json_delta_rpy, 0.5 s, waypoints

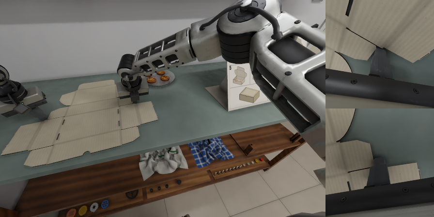R 580 -1 15, 42 3 -91, 6 -100 0, 0. L 562 357 14, 22 2 -97, -39 92 -7, 0. Base. Camera 121 -19 363, 72 -17 -67, -23 -97 0

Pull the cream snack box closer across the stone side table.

{"right": {"position": {"x": -55.6, "y": -66.4, "z": -2.1}, "rotation": {"roll": -0.8, "pitch": 8.4, "yaw": -1.1}}, "left": {"position": {"x": -50.6, "y": -68.5, "z": -1.2}, "rotation": {"roll": 1.6, "pitch": 1.9, "yaw": -11.9}}, "base": {"forward": -0.1, "left": 0.0, "turn_left": 0.0}}
